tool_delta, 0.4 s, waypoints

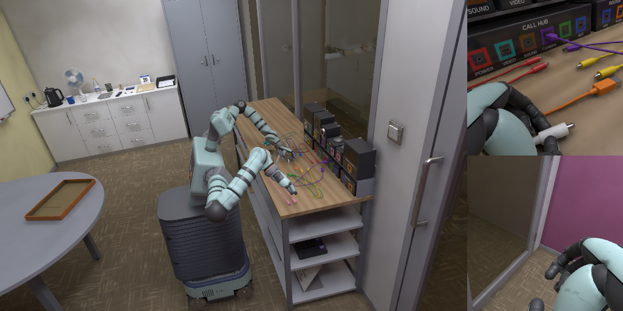R 152 770 1003, 51 85 14, 27 0 -96, 15, tips 14 20 90, 14 59 92, 6 36 62. L 224 1012 1621, -3 81 -58, -100 0 4, 2, tips 15 -27 90, 16 -45 92, 5 -37 59. Base. Camera 1013, -7 49 87, 99 13 0

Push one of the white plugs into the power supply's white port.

R500499500t500499500i500500500m500500500 L509501470500500500498t501490495i502509494m500500496 B500500500
